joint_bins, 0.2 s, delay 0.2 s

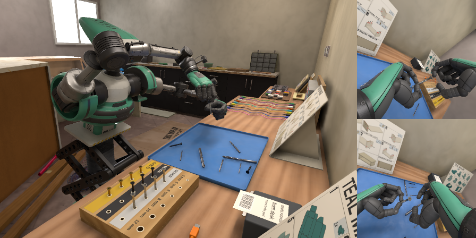R joints 146 4 -103 88 89 -88 106, 533 90 202, 11 7 -99, 92 -40 7, 12, tips 18 28 106, 17 66 108, 7 43 74, -10 40 66, -21 39 59. L joints 64 70 -50 110 151 -30 13, 547 116 163, -17 -98 -10, -99 17 0, 0, tips 18 -37 107, 20 -53 108, 6 -44 64, -10 -42 58, -22 -41 52. Torso joints 135. Base. Camera 862 -737 426, -46 83 -32, 87 49 4

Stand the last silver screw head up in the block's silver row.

126 124 128 123 127 129 127 31 128 128 128 128 128 128 128 128 128 128 128 128 128 128 128 128 128 128 128 128 128 128 0 128 128 128 128 128 128 128 128 128 128 128 128 128 128 128 128 128 128 128
